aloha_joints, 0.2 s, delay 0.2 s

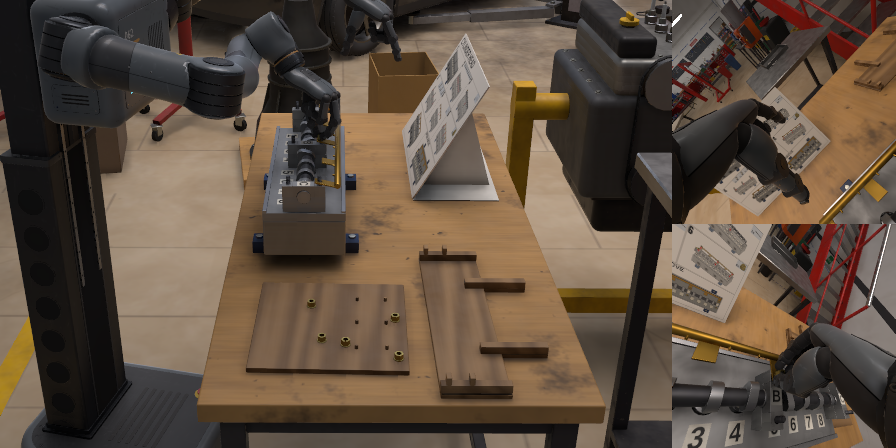R joints 80 29 -80 119 46 -107 112, 472 67 192, 3 -10 -99, 98 -19 5, 5, tips 17 35 124, 24 57 124, 6 57 124, -14 43 56. L joints 79 97 -68 134 74 -65 63, 540 239 315, 1 0 -100, -100 0 -1, 70, tips 17 13 122, 29 -105 124, 6 -43 74, -13 -40 66. Torso joints 676. Base. Camera 927 -1641 865, -21 87 -45, 97 24 0
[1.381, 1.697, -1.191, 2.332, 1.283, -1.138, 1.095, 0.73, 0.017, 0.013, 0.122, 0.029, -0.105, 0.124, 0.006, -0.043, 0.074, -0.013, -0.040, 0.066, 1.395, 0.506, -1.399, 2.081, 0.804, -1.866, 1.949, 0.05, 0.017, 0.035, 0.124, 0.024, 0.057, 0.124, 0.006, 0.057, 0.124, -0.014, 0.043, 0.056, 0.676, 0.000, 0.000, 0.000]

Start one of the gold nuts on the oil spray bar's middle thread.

[1.389, 1.694, -1.187, 2.328, 1.293, -1.146, 1.091, 0.73, 0.017, 0.013, 0.122, 0.029, -0.105, 0.124, 0.006, -0.044, 0.074, -0.013, -0.040, 0.066, 1.488, 0.670, -1.514, 2.208, 0.725, -1.554, 1.660, 0.00, 0.018, 0.042, 0.122, 0.024, 0.054, 0.123, 0.006, 0.054, 0.123, -0.013, 0.043, 0.056, 0.672, 0.000, 0.000, 0.000]
